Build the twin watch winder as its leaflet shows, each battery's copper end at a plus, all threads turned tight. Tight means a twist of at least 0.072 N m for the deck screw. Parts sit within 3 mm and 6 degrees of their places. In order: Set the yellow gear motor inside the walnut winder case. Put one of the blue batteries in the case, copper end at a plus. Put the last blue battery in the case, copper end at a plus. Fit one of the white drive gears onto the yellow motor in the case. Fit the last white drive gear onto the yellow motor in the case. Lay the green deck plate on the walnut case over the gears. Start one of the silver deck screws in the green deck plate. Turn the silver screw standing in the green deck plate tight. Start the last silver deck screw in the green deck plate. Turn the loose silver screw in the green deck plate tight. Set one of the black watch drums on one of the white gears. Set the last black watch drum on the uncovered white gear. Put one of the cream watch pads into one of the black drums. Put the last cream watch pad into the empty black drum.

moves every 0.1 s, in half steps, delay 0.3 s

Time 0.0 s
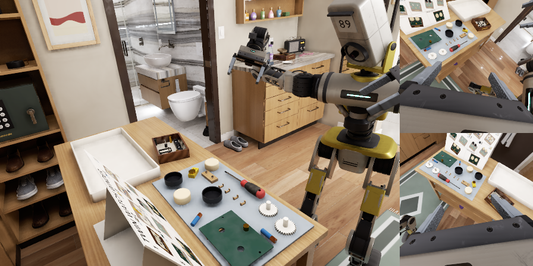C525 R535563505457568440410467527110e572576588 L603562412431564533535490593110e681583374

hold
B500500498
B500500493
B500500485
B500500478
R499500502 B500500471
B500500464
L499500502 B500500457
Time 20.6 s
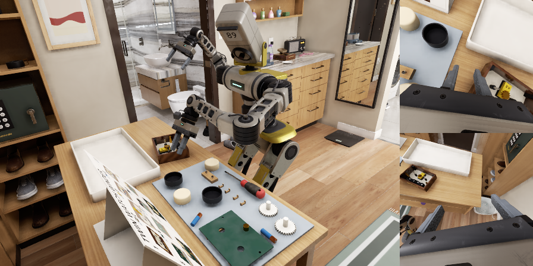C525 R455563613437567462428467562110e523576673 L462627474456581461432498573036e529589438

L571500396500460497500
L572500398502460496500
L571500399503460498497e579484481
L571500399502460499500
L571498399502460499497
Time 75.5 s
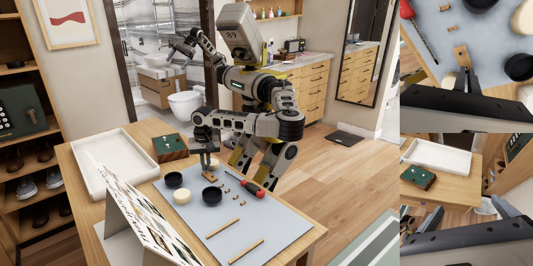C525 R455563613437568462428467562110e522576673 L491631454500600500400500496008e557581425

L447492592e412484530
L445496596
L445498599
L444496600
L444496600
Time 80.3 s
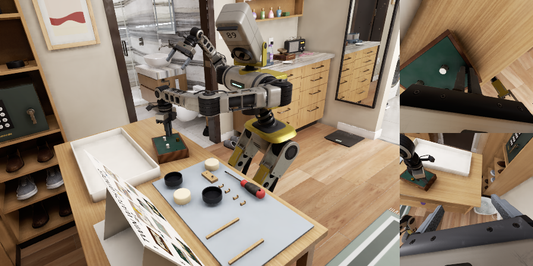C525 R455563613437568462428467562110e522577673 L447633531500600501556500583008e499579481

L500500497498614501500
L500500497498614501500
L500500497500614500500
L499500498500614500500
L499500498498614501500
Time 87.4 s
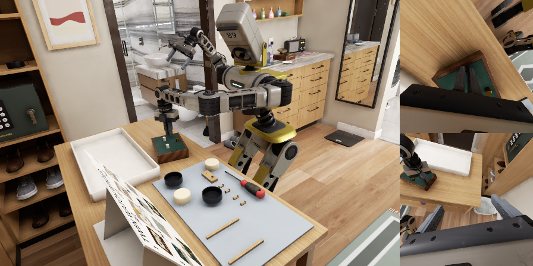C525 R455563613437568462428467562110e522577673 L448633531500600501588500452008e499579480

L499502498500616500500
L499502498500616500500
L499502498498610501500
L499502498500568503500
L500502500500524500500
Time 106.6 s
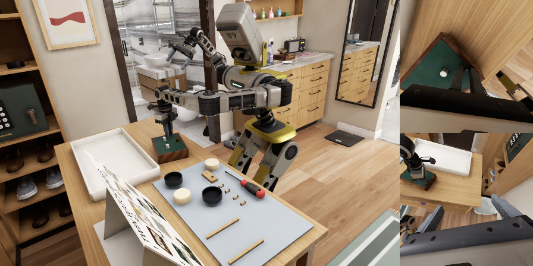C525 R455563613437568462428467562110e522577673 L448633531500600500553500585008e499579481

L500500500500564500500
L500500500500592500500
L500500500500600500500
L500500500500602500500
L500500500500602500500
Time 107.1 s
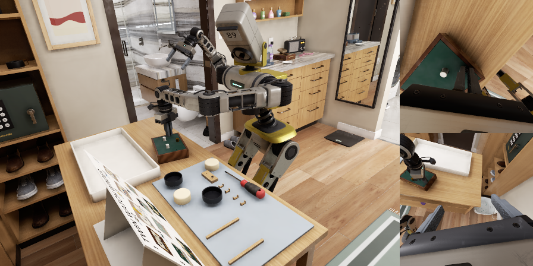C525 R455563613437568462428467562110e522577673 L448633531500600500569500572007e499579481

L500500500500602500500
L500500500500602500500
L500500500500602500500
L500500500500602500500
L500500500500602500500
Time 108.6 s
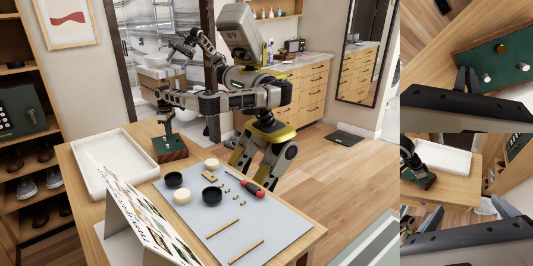C525 R455563613437568462428467562110e522577673 L448633531500600500467500406008e499578480

hold
L500500500500500500511
hold
hold
hold
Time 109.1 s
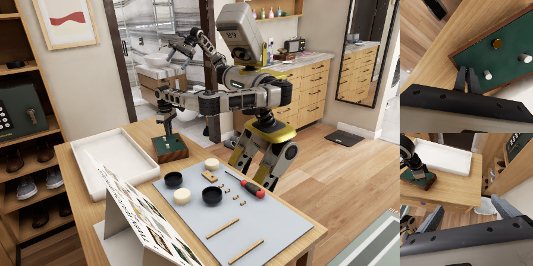C525 R455563613437568462428467562110e522577673 L448633531500600500456500410007e499578480

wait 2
L502476496
L505454491500494500500
L514460476500460500500
L523482462500424500500
L527494451500406500500
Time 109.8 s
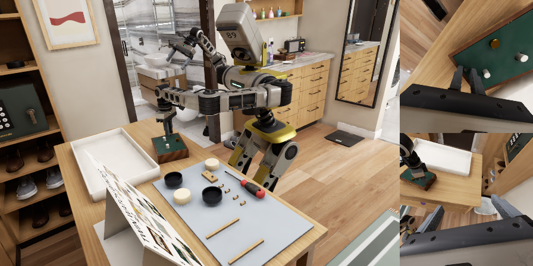C525 R455563613437568462428467562110e522577673 L448630530500600500457500410018e499578480

L529498447502404499500
L531500445502404499500
L532500447499404498500
L531500448499404498500
L529500447500404500500
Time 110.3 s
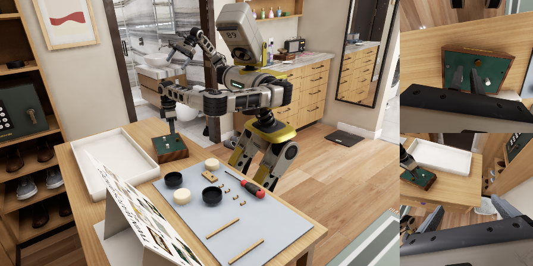C525 R455563613437568462428467562110e522577673 L455626519500600500530501405018e504574468

L531500445500404500500
L532500447502404499500
L531500448502404499500
L529500447500402500500
L531500445499402498500
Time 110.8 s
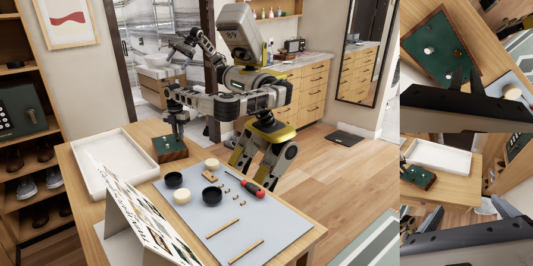C525 R455563613437568462428467562110e522577673 L464625502500600500597500474018e515574451

L531500445499404498500
L529500447500404500500
L531498448500404500500
L531498448500404500500
L529500447500404500500
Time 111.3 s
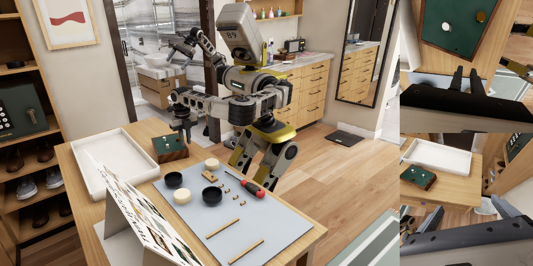C525 R455563613437568462428467562110e522577673 L472626487500600500579500562018e526574439

L531500445500404500500
L531500445500404500500
L529500447500404500500
L529500447502404499500
L531500448502404499500
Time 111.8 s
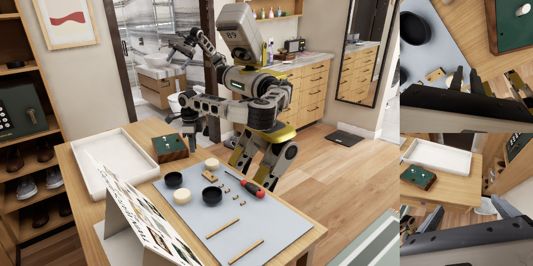C525 R455563613437568462428467562110e522577673 L481625473499600500499500600018e540574431

L531500448499404498503e549492485
L531498445499404498500
L531498445500406500500
L532500447500406500500
L529502449500408500503
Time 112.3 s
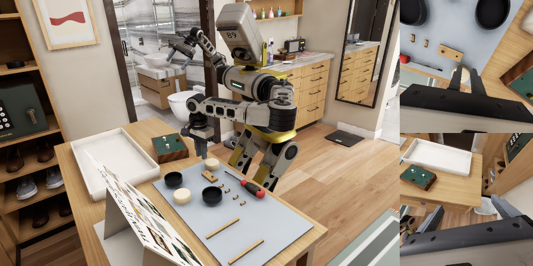C525 R455563613437568462428467562110e522577673 L489625460500600500426500567021e551574427

L522512460500426500500
L516520472499450498500
L509516485499474498500
hold
hold
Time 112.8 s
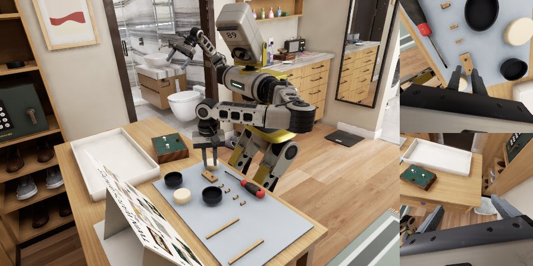C525 R455563613437568462428467562110e522577673 L496627446500600500400500491024e565576424

hold
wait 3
L500518500
L500536497
L500542497
L500538500
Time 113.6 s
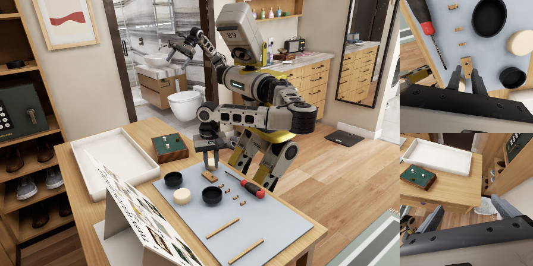C525 R455563613437568462428467562110e522577673 L497628445500600500401500487024e566576424

L500528500
L500518500
hold
hold
L500500500500500500476
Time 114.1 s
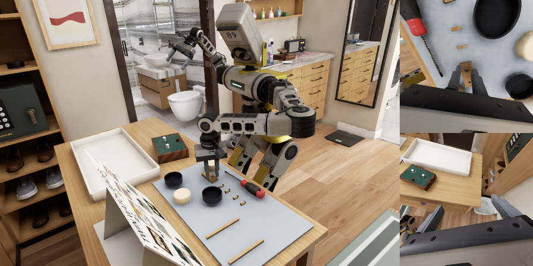C525 R455563613437568462428467562110e522577673 L497638445500600500401500487024e565579424

hold
hold
hold
hold
hold
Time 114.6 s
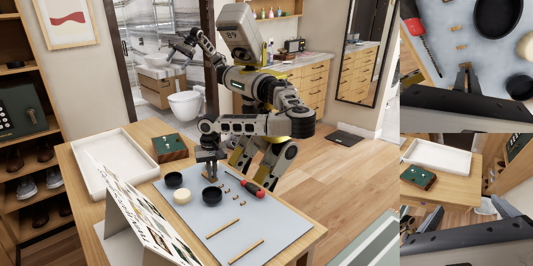C525 R455563613437568462428467562110e522577673 L497639445500600500401500487008e565580424

L500484500
L500466500
L498446504e498474501
L493434511e491470502
L473448537
L451472564
L436488580
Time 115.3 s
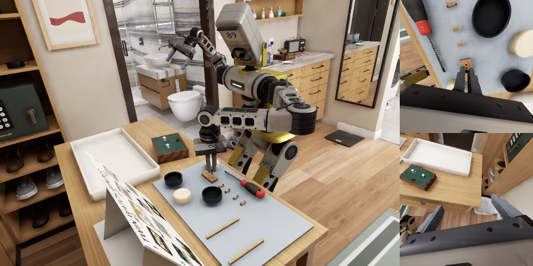C525 R455563613437568462428467562110e522577673 L496630446500600500401500487008e566577424

L434494587
L435496589
L434496587
L434496587501500502500
L434496587
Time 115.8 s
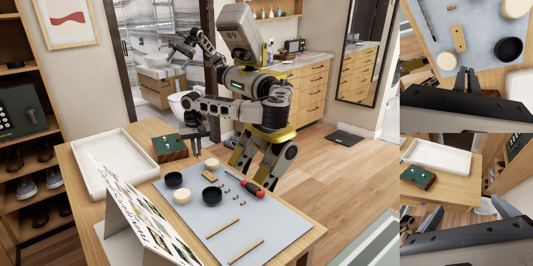C525 R455563613437568462428467562110e522577673 L482624465501600499401501487008e547573429

L434496587
L439500581
L458518553
L480536523e480508520
Re507496499 L495528506e497506502
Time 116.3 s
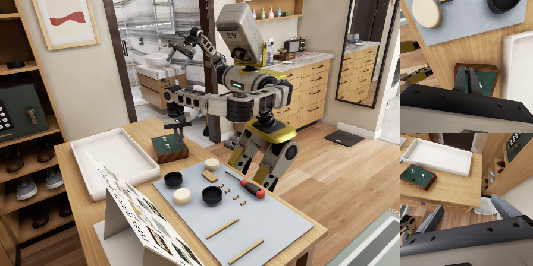C525 R455563613437568462428467562110e522577673 L464623489501600500401501487008e522571443

hold
L502500499
hold
hold
hold
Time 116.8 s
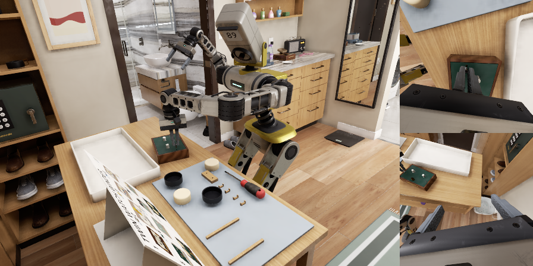C525 R455563613437568462428467562110e523576673 L460628494500600500401500487008e516573449

hold
L500502500
L499506498
L499510498
L499510498
L498510501
L498510501
L500510500
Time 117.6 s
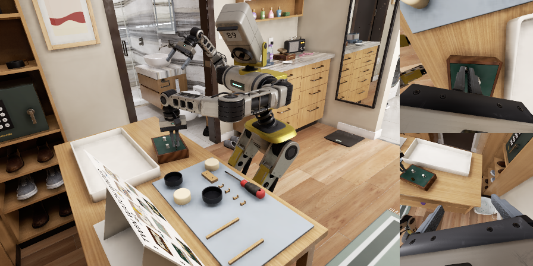C525 R455563613437568462428467562110e523576673 L459629494500600500401500487008e516573449

L500508500
L500510500
L500510500
L500508500
hold
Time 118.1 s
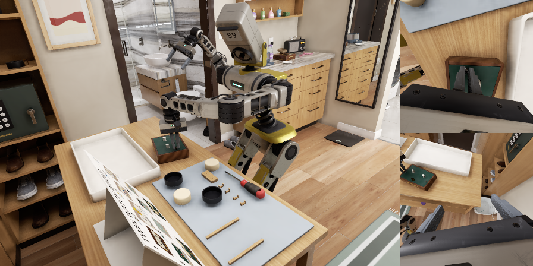C525 R455563613437568462428467562110e523576673 L459631494500600500401500487008e516575449

hold
L500500500500548500500
L500500500500596500500
L500500500500612500500
L500500500500614500500
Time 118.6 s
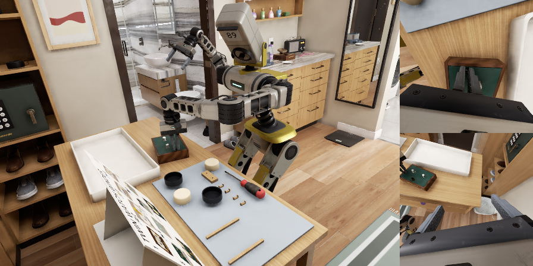C525 R455563613437568462428467562110e523576673 L459633494500600500400500492008e516575449

L500500500500614500500
L502500499500614500500
L502500499500614500500
L502500499500614500500
L502500499500614500500
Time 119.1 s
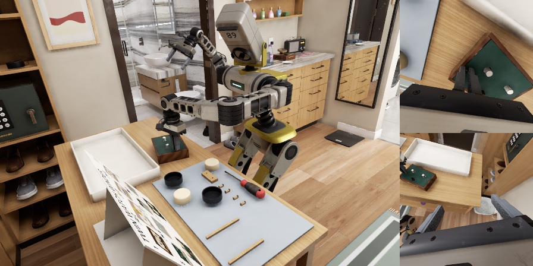C525 R455563613437568462428467562110e523576673 L459633494500600500445500583008e516577449

L502500499500614500500
L502500499500614500500
L502500499500614500500
L502500499499614498500
L500500497497614500500
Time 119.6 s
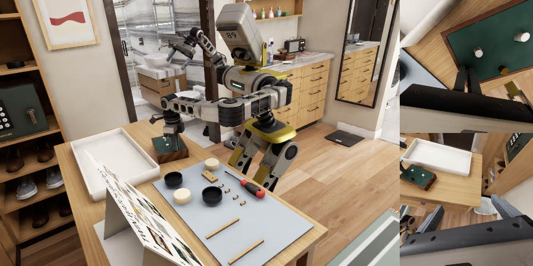C525 R455563613437568462428467562110e523576673 L459633494500600500548500588008e516578449

L500500497500614500500
L500500497500614500500e502492499
L500500497500612500500
L500500497498612501500
L500500497498614501500
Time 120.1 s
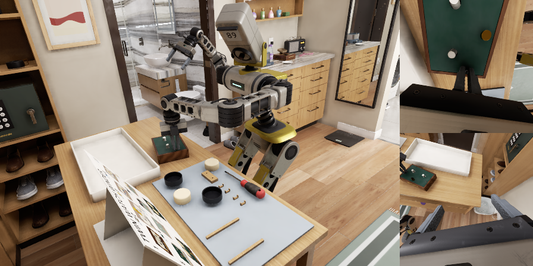C525 R455563613437568462428467562110e523576673 L459633494500600500600500510008e516578449

L500500497500614500500
L499500498500614500500
L499500498498614501500
L499500498498614501500
L499500498500606500500
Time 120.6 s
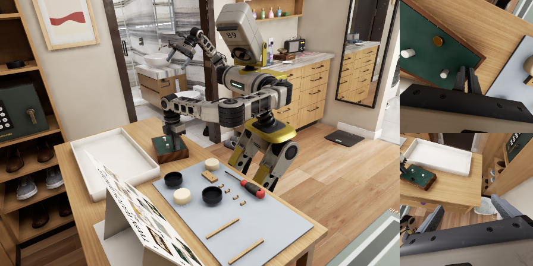C525 R455563613437568462428467562110e523576673 L459633494500600500556501417008e516578449

L499500498500566500500
L499500498498524501500
hold
hold
L500500500500500500510
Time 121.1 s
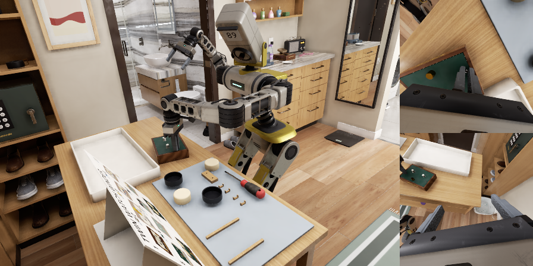C525 R455563613437568462428467562110e523576673 L459633494500600501467501406008e516578449

L500500500500500500508
L500500500500492500500
L500500500499454498500
L500500500500414500500
L500500500500396500500
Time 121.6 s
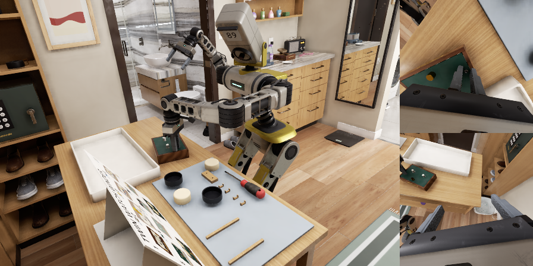C525 R455563613437568462428467562110e523576673 L459633494500600500465500406016e516578449

L500500500500392500500
L501500502500390500500
L501500502500392500500
L500500500500392500500e502494499
L500500500500392500500
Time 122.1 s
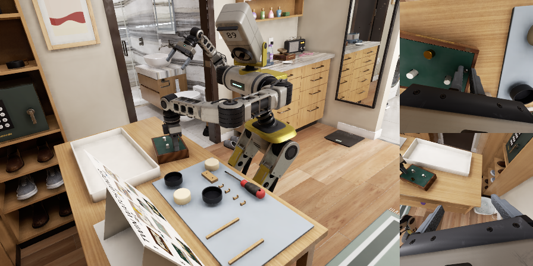C525 R455563613437568462428467562110e523576673 L459633494500600500538500407016e516578449

L500500500500392500500
L500500500500392500500
L500498500501392502500
L500498500501392502500
L500500500500392500500
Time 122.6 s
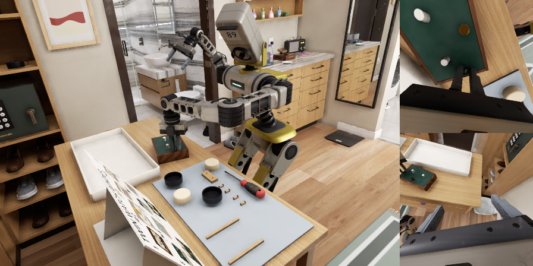C525 R455563613437568462428467562110e523576673 L459633494500600500600500495016e516578449

L500502500500392500500e500494500
Re494502499 L500500500500392500500
L500498500500392500500
L498500501500392500500
L498500501500392500500
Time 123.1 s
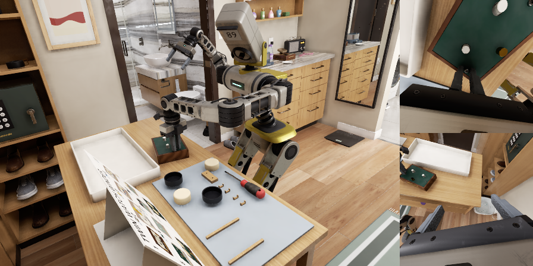C525 R455563613437568462428467562110e523576673 L459633494500600500564500577016e516577449

L500500500500392500500
L500500500500392500500e502494499
L500500500500392500500
L500500500500392500500
L500502500500392500500
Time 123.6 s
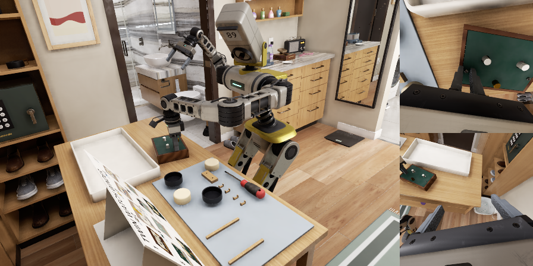C525 R455563613437568462428467562110e523576673 L459633494500600500458500591016e516577449

L500500500500392500500
L500500500500392500500
L500500500500400500484e502492499
Re497502500 L500500500500438500500
L500498500500478500500
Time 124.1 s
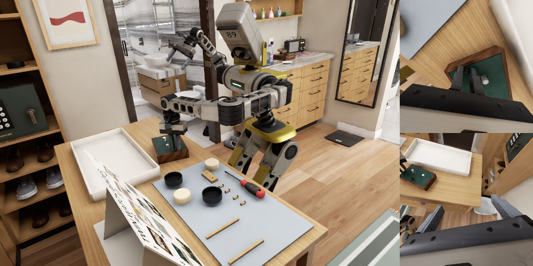C525 R455563613437568462428467562110e523576673 L459633494500600500401500511016e516576449

hold
L500498500500508500500
L500498500500550500500
L500498500500594500500
L500498500500614500500e502496499
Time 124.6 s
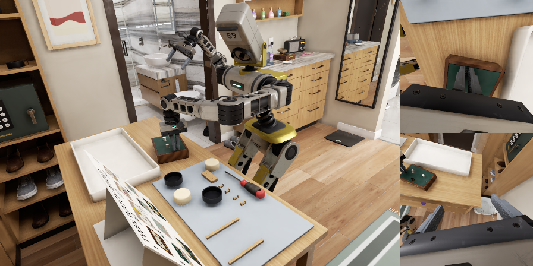C525 R455563613437568462428467562110e522576673 L459633494500600500404500474008e516576449

L500498500500616500500
L500498500500616500500
L500498500500618500500
L500498500500618500500
L500498500500616500500
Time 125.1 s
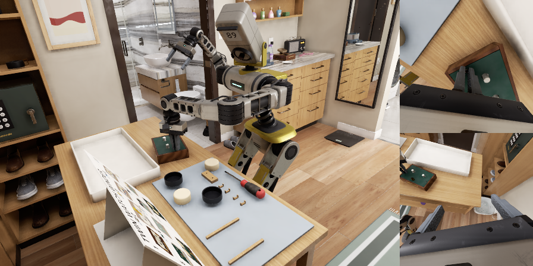C525 R455563613437568462428467562110e523576673 L459633494500600500414500551008e516576449

L502498499500616500500
L502498499500618500500
L500498500500618500500
L500498500500616500500
L500498500500616500500
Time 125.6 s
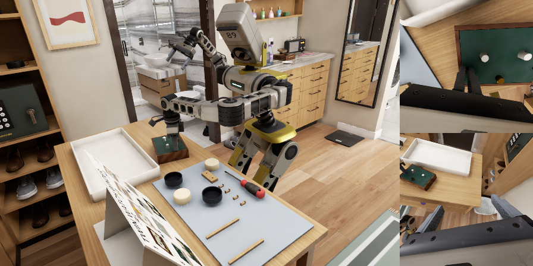C525 R455563613437568462428467562110e523576673 L459633494500600500508500600008e516577449

L500498500500618500500
L500498500500618500500
L500498500500618500500
L500498500500618500500
L500498500500616500500e502496499
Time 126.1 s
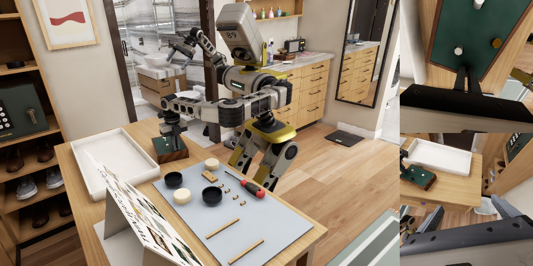C525 R455563613437568462428467562110e523576673 L459633494500600500596500527008e516578449

L500498500498616501500
L500498500498618501500
L500498500500618500500
L500498500500616500500
L500498500500616500500
